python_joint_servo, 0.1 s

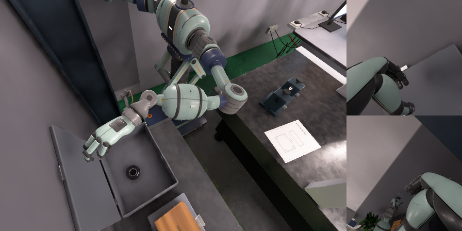R joints 87 45 -18 135 88 -70 129, 322 -66 512, -8 99 -7, 100 8 -3, 96, tips 15 -12 123, 21 106 124, 4 106 125, -13 107 122. L joints 111 73 -98 97 33 -49 69, 675 501 288, 63 18 -76, -69 -31 -65, 38, tips 15 -20 125, 24 -73 125, 6 -73 125, -10 -40 66. Torso joints 417. Camera 585 726 782, -31 -40 -86, -86 51 8
right.servo_j([1.518, 0.789, -0.316, 2.364, 1.532, -1.225, 2.259])
right.gripper.move(0.096)
right.move_thumb(0.015, -0.012, 0.123)
right.move_index(0.021, 0.106, 0.124)
right.move_middle(0.004, 0.106, 0.125)
right.move_ring(-0.013, 0.107, 0.122)
left.servo_j([1.934, 1.272, -1.714, 1.694, 0.582, -0.853, 1.203])
left.gripper.move(0.038)
left.move_thumb(0.015, -0.020, 0.125)
left.move_index(0.024, -0.073, 0.125)
left.move_middle(0.006, -0.073, 0.125)
left.move_ring(-0.010, -0.040, 0.066)
torso.move(0.417)

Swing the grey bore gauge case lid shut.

right.servo_j([1.510, 0.792, -0.314, 2.371, 1.531, -1.222, 2.259])
left.servo_j([2.011, 1.243, -1.756, 1.634, 0.685, -0.759, 0.997])
left.move_thumb(0.015, -0.019, 0.124)
left.move_ring(-0.010, -0.040, 0.065)
torso.move(0.419)
